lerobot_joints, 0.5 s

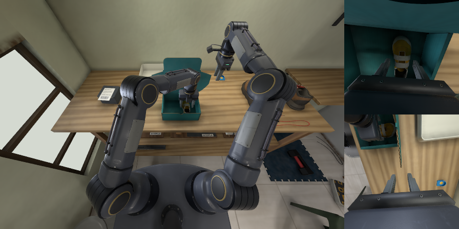R joints 2 45 12 40 -27 97 -86, 611 -269 211, 0 4 -100, 100 -1 0, 32. L joints -34 63 1 59 -19 70 42, 530 -103 47, 0 0 -100, -1 -100 0, 64. Torso joints 405. Base. Camera 47 -2 628, 58 -1 -82, -1 -100 0
{"right_j1.pos": 2.5, "right_j2.pos": 45.1, "right_j3.pos": 12.3, "right_j4.pos": 39.7, "right_j5.pos": -26.6, "right_j6.pos": 97.0, "right_j7.pos": -86.0, "right_grip.pos": 29, "left_j1.pos": -33.8, "left_j2.pos": 63.2, "left_j3.pos": 1.2, "left_j4.pos": 59.2, "left_j5.pos": -18.7, "left_j6.pos": 70.3, "left_j7.pos": 42.3, "left_grip.pos": 58, "t1.pos": 405.1, "forward.pos": 0.0, "left.pos": 0.0, "turn_left.pos": 0.0}

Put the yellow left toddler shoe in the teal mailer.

{"right_j1.pos": 2.5, "right_j2.pos": 45.1, "right_j3.pos": 12.3, "right_j4.pos": 39.6, "right_j5.pos": -26.6, "right_j6.pos": 97.1, "right_j7.pos": -86.0, "right_grip.pos": 29, "left_j1.pos": -30.2, "left_j2.pos": 52.3, "left_j3.pos": 3.6, "left_j4.pos": 63.2, "left_j5.pos": -20.4, "left_j6.pos": 76.5, "left_j7.pos": 36.7, "left_grip.pos": 64, "t1.pos": 404.9, "forward.pos": 0.0, "left.pos": 0.0, "turn_left.pos": 0.0}
